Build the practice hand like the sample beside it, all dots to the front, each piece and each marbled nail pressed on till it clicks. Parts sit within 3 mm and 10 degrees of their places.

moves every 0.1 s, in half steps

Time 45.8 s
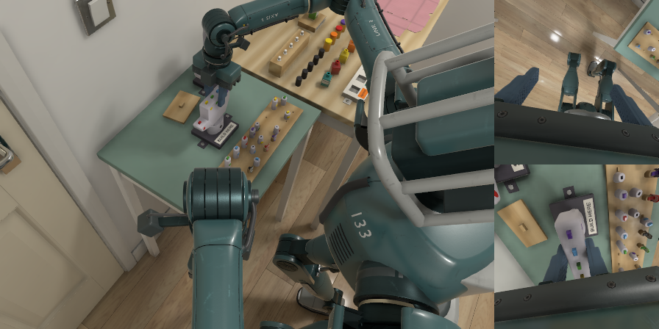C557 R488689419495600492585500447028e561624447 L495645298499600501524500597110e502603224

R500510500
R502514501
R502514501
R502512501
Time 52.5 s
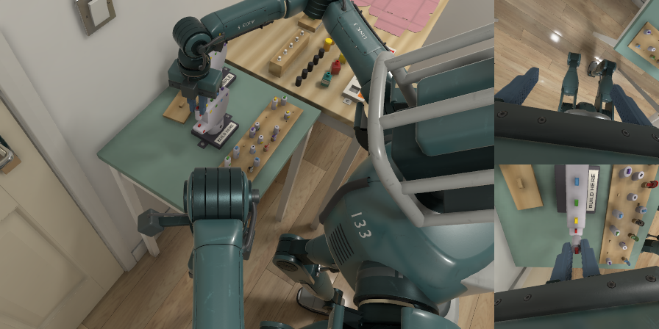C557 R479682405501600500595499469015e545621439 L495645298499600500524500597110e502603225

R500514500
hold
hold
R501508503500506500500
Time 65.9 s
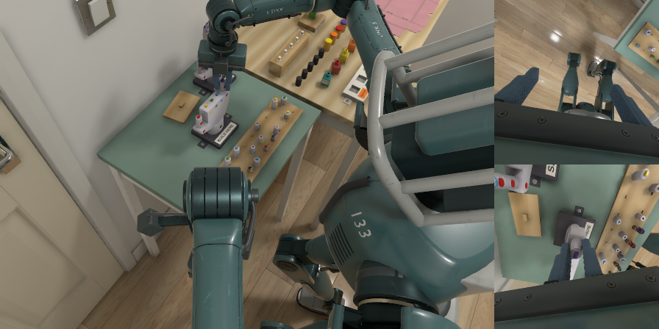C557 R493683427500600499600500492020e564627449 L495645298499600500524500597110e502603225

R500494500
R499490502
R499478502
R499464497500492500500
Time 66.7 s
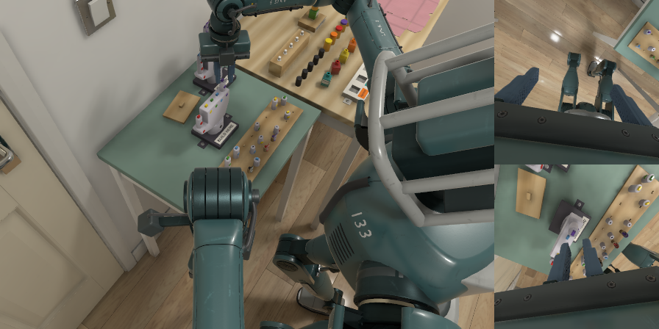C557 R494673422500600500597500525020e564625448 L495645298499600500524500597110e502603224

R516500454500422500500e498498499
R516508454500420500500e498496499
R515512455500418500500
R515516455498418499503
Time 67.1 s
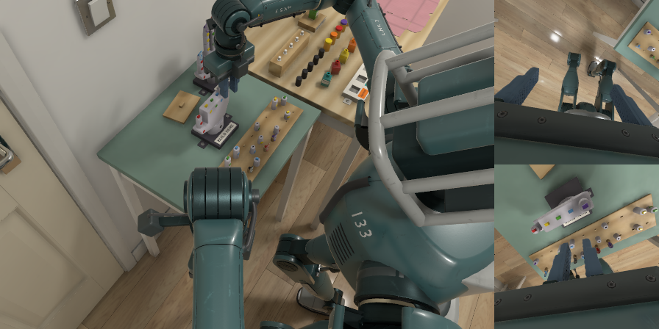C557 R497674413500600500567500574020e563624448 L495645298499600500524500597110e502603224

R515518455498418499500
R514520457500418500500
R512524461500420500500
R513528463500420500500e490502497
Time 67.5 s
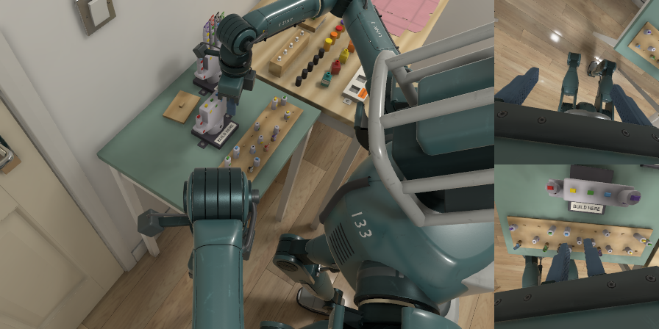C557 R500679404500600500515500599023e561626448 L495645298499600500524500597110e502603224

R511532467500418500500
R510534468500418500500
R509540473498420499500
R508544479500420500500
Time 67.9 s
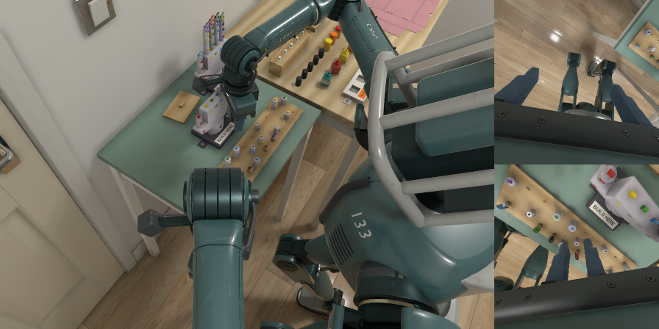C557 R502687398500600500458500591023e559628447 L495645298499600501524500597110e502603224

R505546484500418500500
R504546489500424500500e491514499
R503548490500434500500e493512500
R503546495500452500500
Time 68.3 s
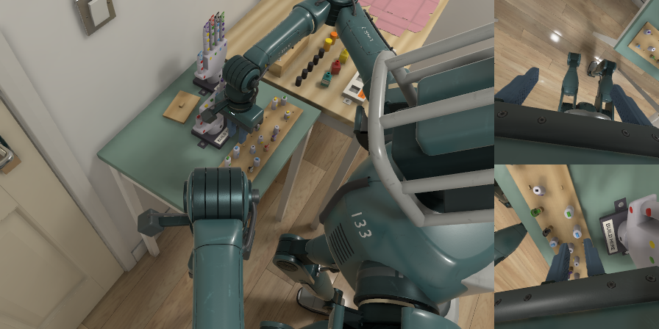C557 R503696396500600500419500559023e557631447 L495645298499600500524500597110e502603225

R502544497500472500500
R501534498500488500500
hold
hold
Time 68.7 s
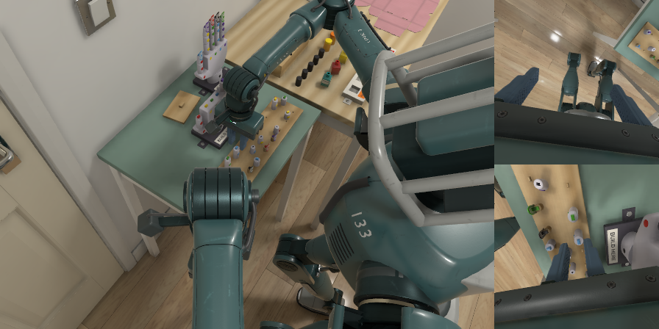C557 R503702395500600500414500551023e556634447 L495645298499600500524500597110e502603224

R500500500
hold
R499514502
R499536506
R499554506
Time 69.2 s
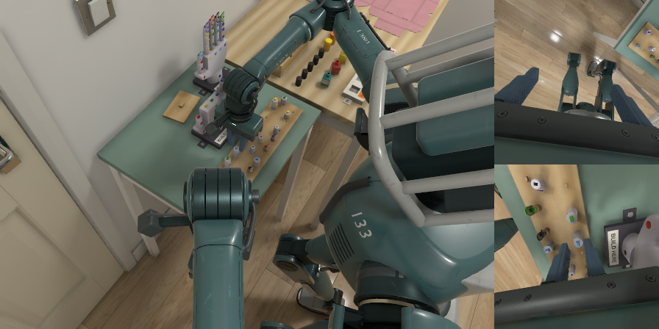C557 R503705396500600500414500552023e555635447 L495645298499600501524500597110e502603224

R500558504
R502548501
R500530500
R500516500
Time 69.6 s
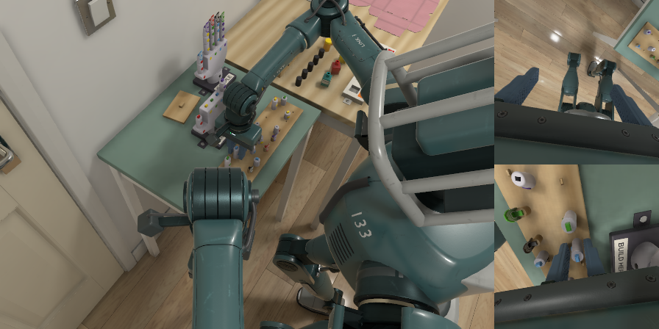C557 R503715396500600500414500552023e554639447 L495645298499600501524500597110e502603224

hold
hold
hold
R500498500500500500477
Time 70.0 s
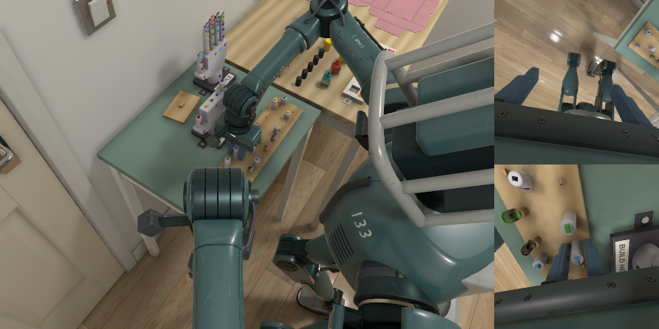C557 R503716396500600500414500552022e554640447 L495645298499600501524500597110e502603224

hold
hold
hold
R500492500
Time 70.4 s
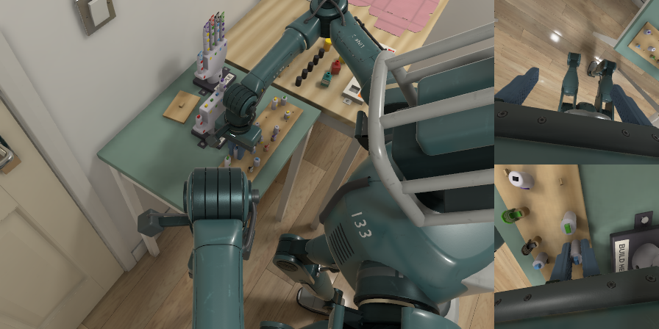C557 R503715396500600500414500552015e554640447 L495645298499600500524500597110e502603224

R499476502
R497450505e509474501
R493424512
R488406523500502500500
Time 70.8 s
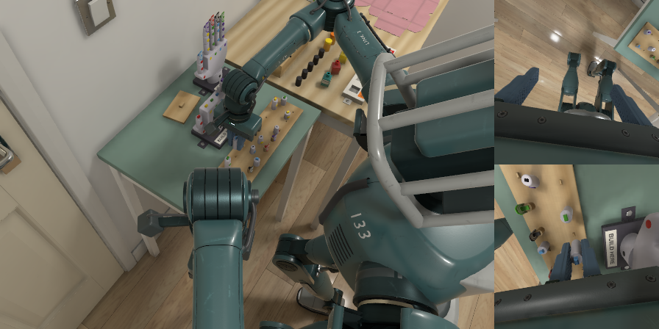C557 R502703398500600500414500552016e556636447 L495645298499600501524500597110e502603225

R480398537
R472398551
R469402560
R465410566
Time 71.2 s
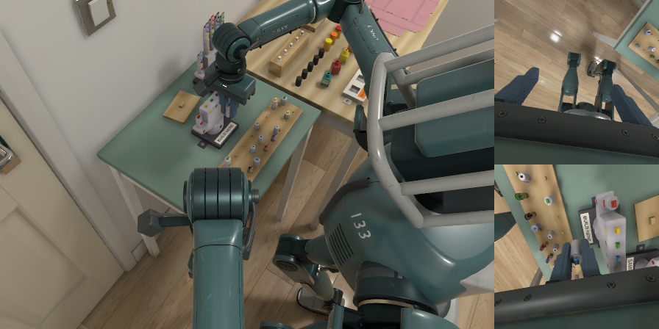C557 R497683409500600499415500552015e560630448 L495645298499600501524500597110e502603225

R463418569503502499500e500472496
R466434564
R473460554
R481494535500500500500
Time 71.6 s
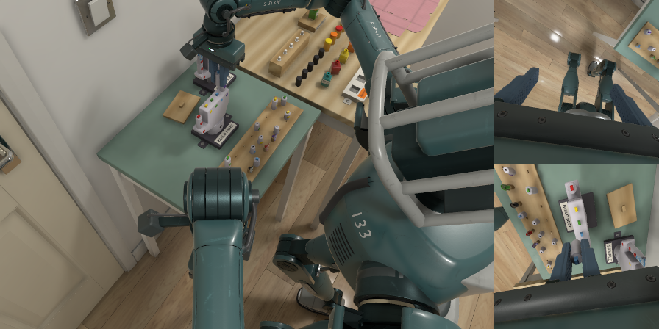C557 R490671421500600500415500553015e560626447 L495645298499600500524500597110e502603224

R490524517
R497532505
R502520501
hold
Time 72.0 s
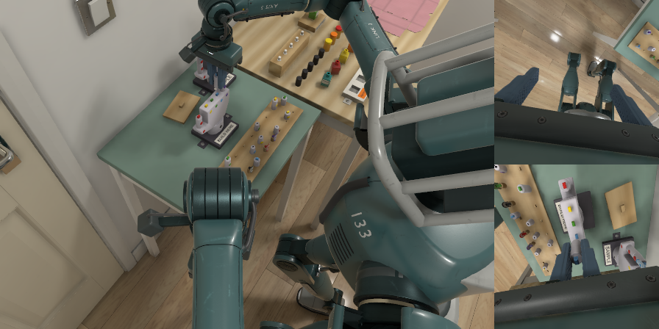C557 R490676422500600500415500553015e559628447 L495645298499600500524500597110e502603224

hold
R498500499
R498506499
R498516499
R500524500
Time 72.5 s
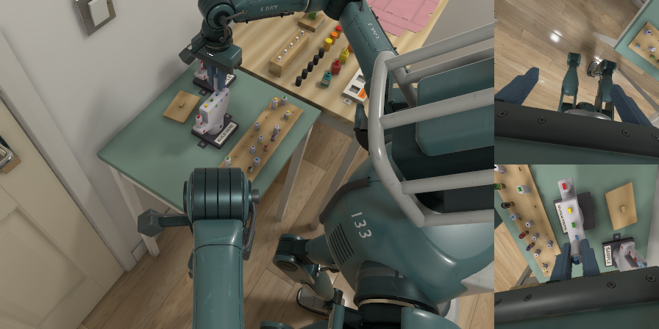C557 R489677422500600500415500553015e559628447 L495645298499600501524500597110e502603224

R500526500
R500524500
R500516500
R500512500
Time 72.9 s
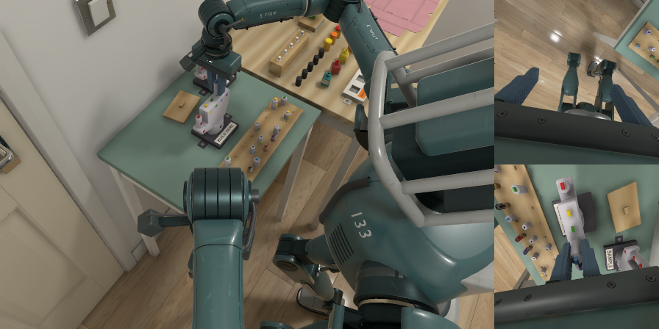C557 R489682422500600500415500553015e559630448 L495645298499600501524500597110e502603224

R500512500
R500516500
R500520500
R500524500
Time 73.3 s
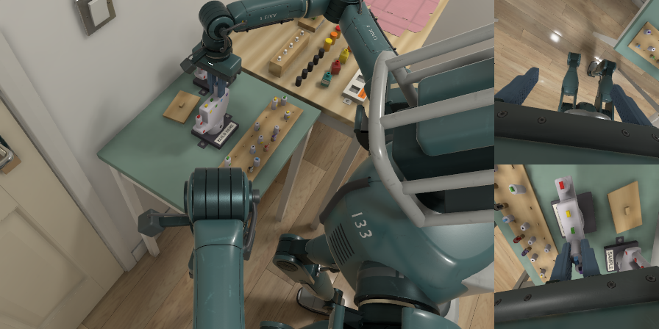C557 R489683422500600500415500553015e559630448 L495645298499600501524500597110e502603225

R500530500
R500532500
hold
R500526500
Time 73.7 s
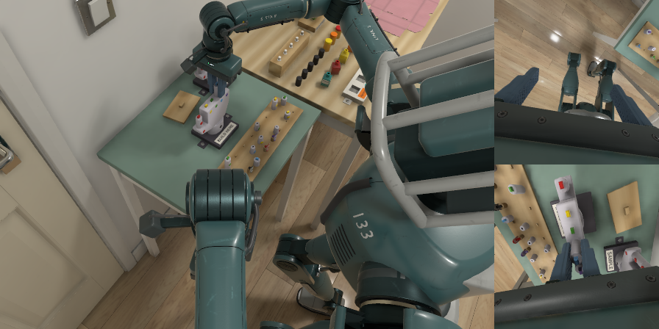C557 R489683422499600500415499553015e559631448 L495645298499600501524500597110e502603224

R500516500
R500506500
R500496500
R500492500
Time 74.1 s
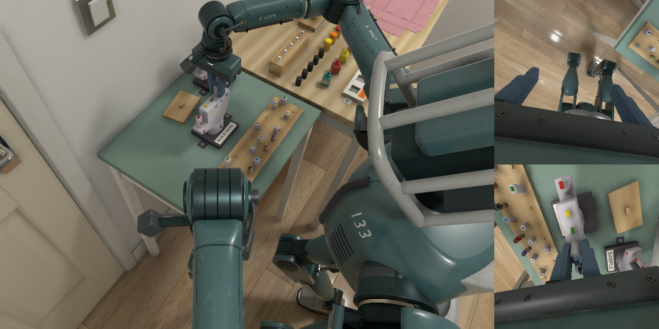C557 R489683422500600500415500553015e559631448 L495645298499600500524500597110e502603224

hold
hold
R499492497502500501510
R499492497502500501508e499486497
R501496498e501488498
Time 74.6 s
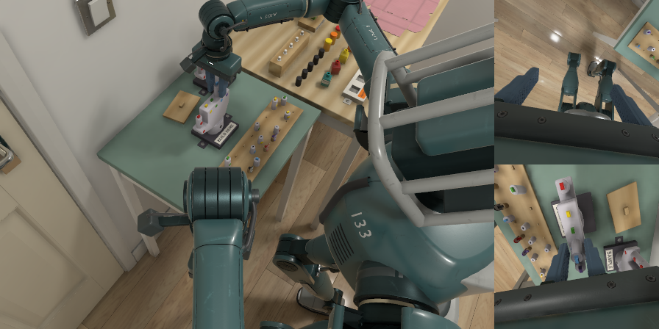C557 R489682422499600500415499553023e559630448 L495645298499600501524500597110e502603224

Re500498500
R501494503
R500480500
R500460500
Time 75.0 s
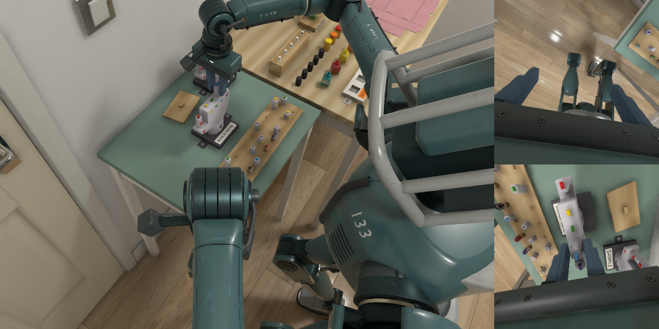C557 R489680422500600500415500553023e559629448 L495645298499600500524500597110e502603225

R499440497
R503438488
R506452471
R512484453
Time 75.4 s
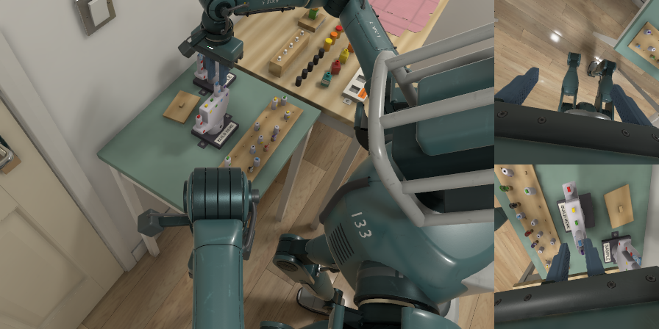C557 R490669419500600500415499553023e559625447 L495645298499600500524500597110e502603224

R516518435498498499500
R517546424e484504495
R517562421e481504493
R517572424
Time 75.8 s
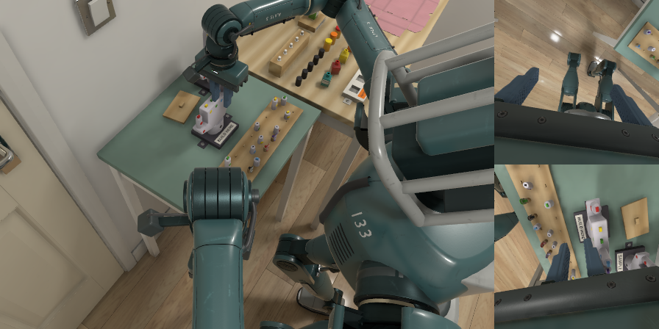C557 R493676405500600500415500552023e556625446 L495645298499600500524500597110e502603224

R518576427
R517578433500498500500
R515578439
R512572453
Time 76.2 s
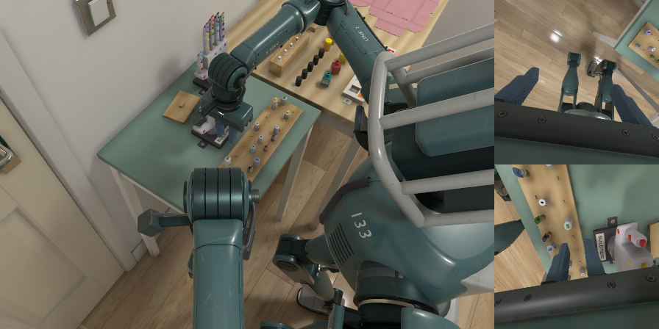C557 R497693391500600501414500552023e549629443 L495645298499600501524500597110e502603225

R506558474
R502538489
R501518498
R500504500
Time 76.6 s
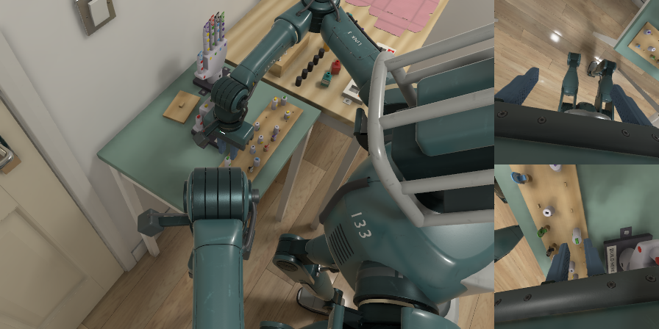C557 R498701387500600501414500552023e546633442 L495645298499600500524500597110e502603225

hold
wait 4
R499500502
hold
hold
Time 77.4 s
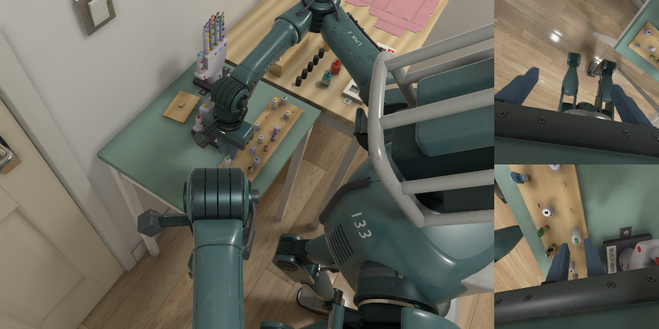C557 R497701388500600500414500552023e546633442 L495645298499600500524500597110e502603225

hold
R502526501
R502550501e494512499
R502564501
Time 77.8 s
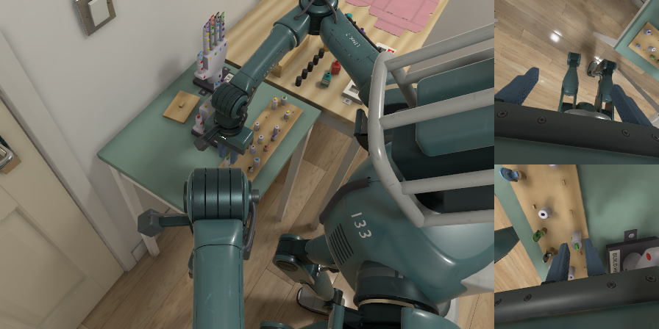C557 R498708388500600500414500552023e545635442 L495645298499600500524500597110e502603224

R500558500499500502500
R500542500
R500522500
R498508499
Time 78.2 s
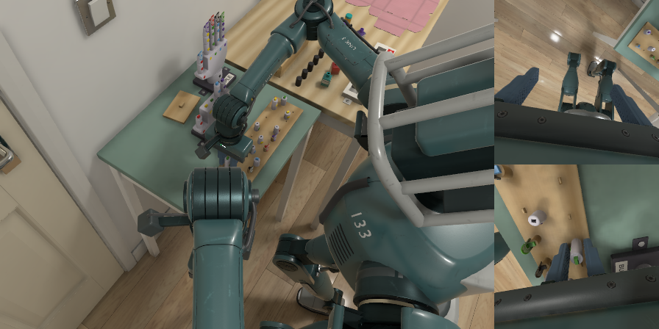C557 R498715388500600500415500552023e544638442 L495645298499600501524500597110e502603225

hold
R500500500
R502500501500500500477
hold
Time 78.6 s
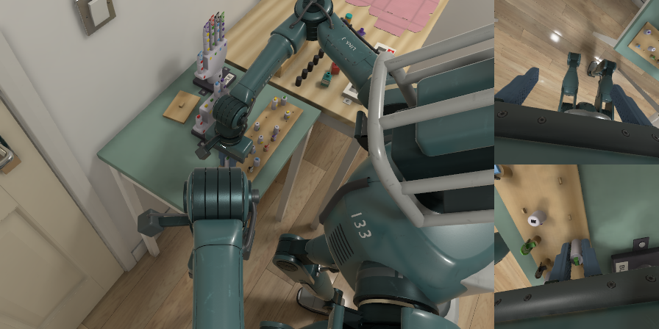C557 R498715388500600500415500552016e544638442 L495645298499600501524500597110e502603225

R500500500
hold
R500498500
R500486500
R499470502
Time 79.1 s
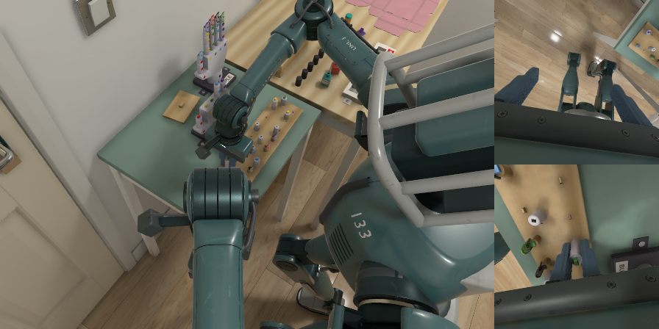C557 R498715388500600500415500552015e544638442 L495645298499600500524500597110e502603225

R497448505
R495428513
R488416528
R482414545
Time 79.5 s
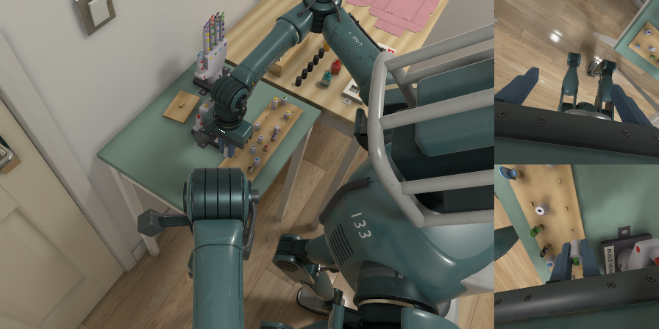C557 R497701391499600500414500552015e548633444 L495645298499600501524500597110e502603225

R479416555501502498500e527470509
R477416561e525470505
R476418563e521472503
R475422565
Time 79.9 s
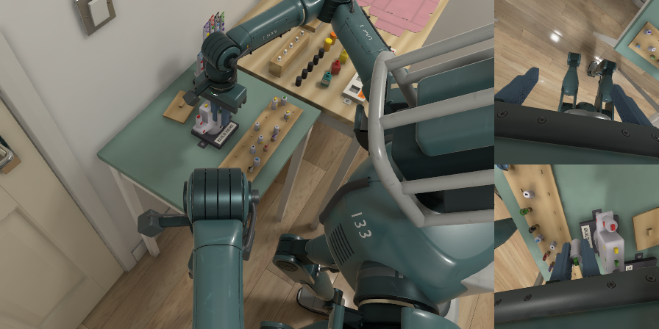C557 R492683403500600500415500552015e553627445 L495645298499600500524500597110e502603224

R474430563500502500500
R477442561
R482464550
R486490536
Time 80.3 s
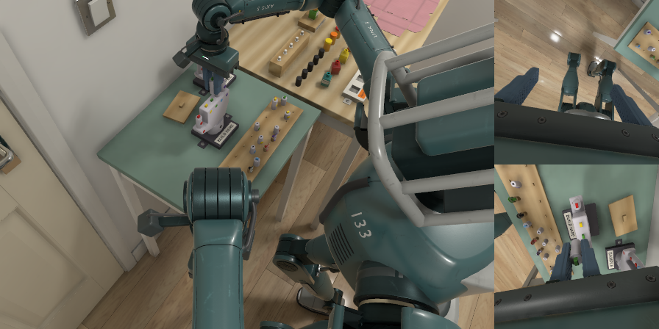C557 R487671415500600499415500553015e555625445 L495645298499600501524500597110e502603224

R491516518
R498532508
R502526501
hold
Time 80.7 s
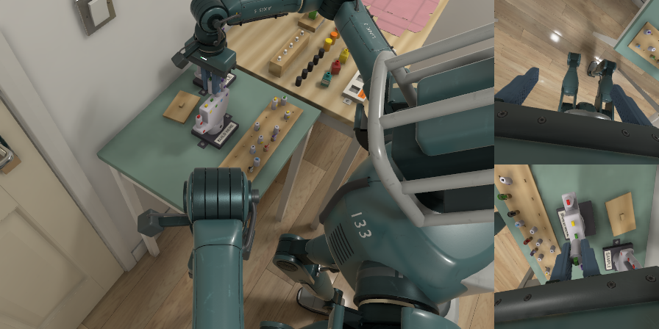C557 R486675417500600500415500553015e555626446 L495645298499600500524500597110e502603224

hold
hold
hold
R500510500
R500522500
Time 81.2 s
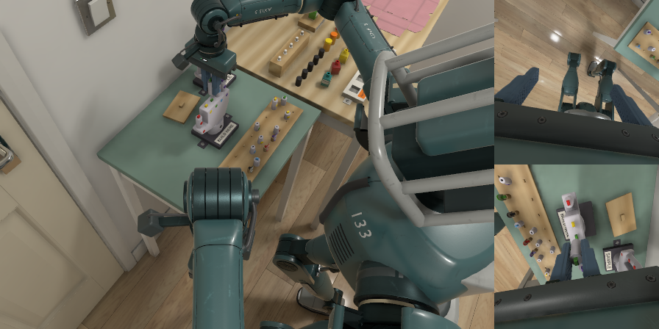C557 R486677417500600500415500553015e555627446 L495645298499600501524500597110e502603224

R500528500
R500526500
R500520500
R500514500
